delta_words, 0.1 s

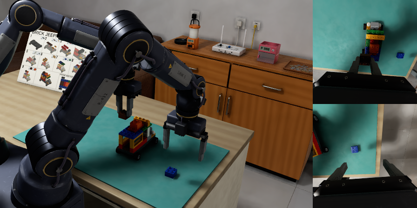R 111 581 882, -1 100 0, 87 1 -50, 110. L -89 545 1065, 0 100 0, 86 0 -51, 31. Base. Camera 719, 2 43 90, 100 -5 0

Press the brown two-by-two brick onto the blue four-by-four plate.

R right 0 tipaway 0 L right 13 down 16 near 28 tipaway 0 close 30 B500500500
